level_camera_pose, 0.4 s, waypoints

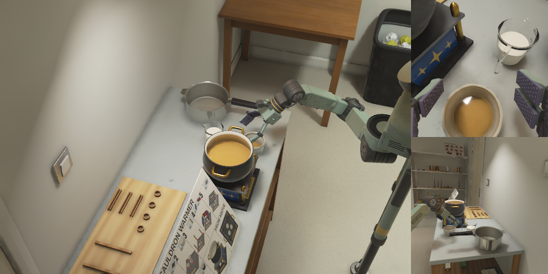R 163 1400 1380, -69 71 -18, -25 0 97, 94. Base. Camera 1506, 0 72 69, 100 1 0
R541850595431571482475500597094 B500500500

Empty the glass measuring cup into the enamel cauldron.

R516840602449584480463500593094
